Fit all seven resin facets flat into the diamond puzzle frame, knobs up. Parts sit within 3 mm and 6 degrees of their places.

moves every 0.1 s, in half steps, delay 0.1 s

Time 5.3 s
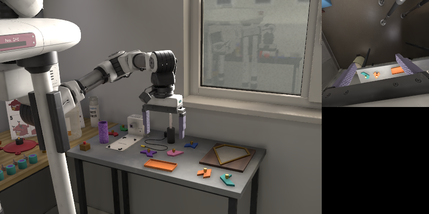C517 R498595498500600500410500544110e455551576

hold
B502498500
B507492500
B515483500
B522475500
B528469500
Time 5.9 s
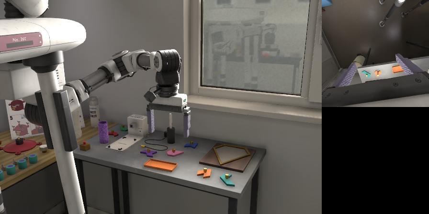C517 R504595499501600500410500544110e459551577

B532464500
B534461500
B535461500
B534463500
B531466500
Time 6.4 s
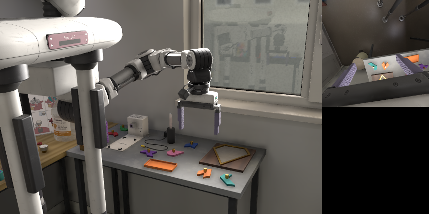C517 R529595506500600500410500544110e483551584

B526471500
B520477500
B513485500
hold
hold
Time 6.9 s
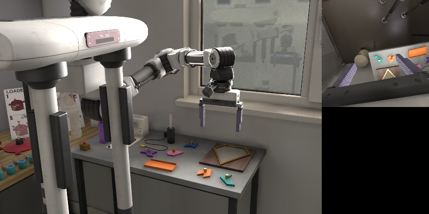C517 R545595511500600500410500544110e501551589

hold
hold
hold
hold
hold
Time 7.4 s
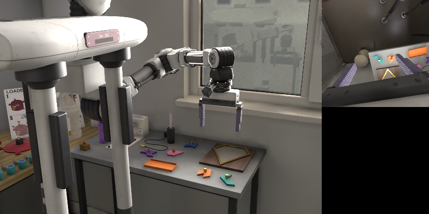C517 R544595511500600500410500544110e501551589

R500504504500500500460
R499510510500502500460
R496526528500504500460
R495544544500506500460
R493566563500508500460
R493582575500508500460
